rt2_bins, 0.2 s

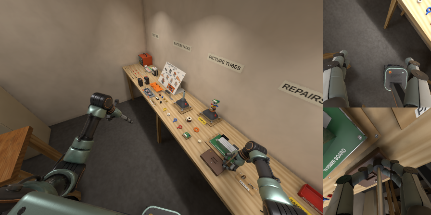R 487 -364 55, -4 31 -95, -100 -7 2, 17, tips 0 -16 144, 12 18 146, -12 18 146. L 538 366 303, 31 2 -95, -1 -100 -3, 126, tips 0 75 145, 12 -74 147, -12 -74 147. Base. Head 11 43. Camera 134 15 853, 71 13 -69, 18 -98 0

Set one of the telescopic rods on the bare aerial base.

0 129 128 128 128 128 150 210 128 126 128 128 130 128 128 130 128 128 128 128 128 128 128 0 128 128 128 128 128 128 128 128 128 128 128 128 128 128
